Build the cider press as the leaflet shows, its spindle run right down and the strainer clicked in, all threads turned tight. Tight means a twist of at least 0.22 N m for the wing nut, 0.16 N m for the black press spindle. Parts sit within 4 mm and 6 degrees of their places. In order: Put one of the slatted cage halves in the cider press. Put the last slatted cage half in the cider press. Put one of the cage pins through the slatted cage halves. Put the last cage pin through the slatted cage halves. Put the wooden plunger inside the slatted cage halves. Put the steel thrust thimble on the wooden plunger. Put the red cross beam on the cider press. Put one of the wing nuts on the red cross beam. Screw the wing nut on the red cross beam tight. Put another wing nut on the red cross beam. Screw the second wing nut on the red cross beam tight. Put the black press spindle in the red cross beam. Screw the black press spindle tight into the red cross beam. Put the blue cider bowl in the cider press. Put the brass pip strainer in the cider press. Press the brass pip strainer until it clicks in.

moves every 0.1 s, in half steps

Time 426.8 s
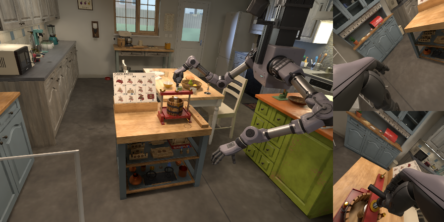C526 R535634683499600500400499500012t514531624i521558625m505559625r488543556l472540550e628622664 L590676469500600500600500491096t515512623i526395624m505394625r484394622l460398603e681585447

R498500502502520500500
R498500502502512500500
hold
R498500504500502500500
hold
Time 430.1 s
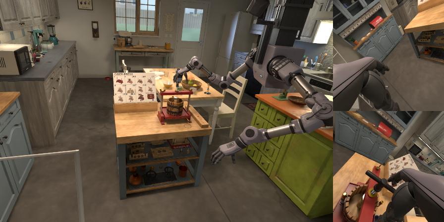C526 R545635691499600500400499509096t515488623i526606624m505606626r489540566l473538559e636625670 L590676470500600500600500491096t515512623i526395624m505394625r484394622l460398603e681585447

R580502515
R579502483
R570504449i500497501
R535506426i500497501
R496504416498500498500i500498501
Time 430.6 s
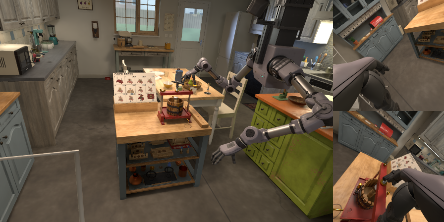C526 R560636681499600500400499509096t515488623i526603625m505606626r489540566l473538559e651632671 L590676470500600500600500491096t515512623i526395624m505394625r484394622l460398603e681585447

R457502430
R429502452i500502499
R419502489i500503499
R420502525m500502499
R445502559i500501500
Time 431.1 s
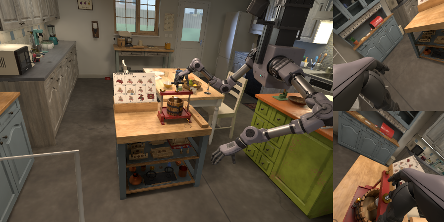C526 R542637677500600500400500509096t515488623i526606624m505605626r489540566l473538559e635630656 L590676469500600500600500491096t515512623i526395624m505394625r484394622l460398603e681585447

R477502582m500502499
R517502581
R552502563m500501500
R575504531
R582504496
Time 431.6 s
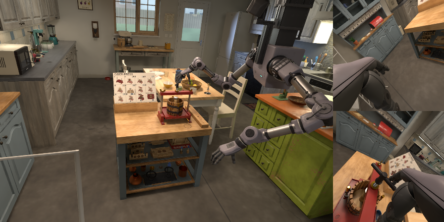C526 R552637692500600500400500509096t515488623i526608623m505607625r489540566l473538559e643627675 L590676470500600500600500491096t515512623i526395624m505394625r484394622l460398603e681585447

R571504459m500499500
R546504429i500496501
R507504419i500497501
R469504423
R437502448
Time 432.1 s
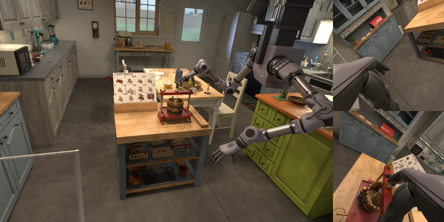C526 R556638674500600500400500509096t515488623i526604625m505606625r489540566l473538559e647635661 L590676469500600500600500491096t515512623i526395624m505394625r484394622l460398603e681585447

R418500479i500500501
R419502517i500501500m500502500
R437502552i500501500m500503500
R471502575
R510502583
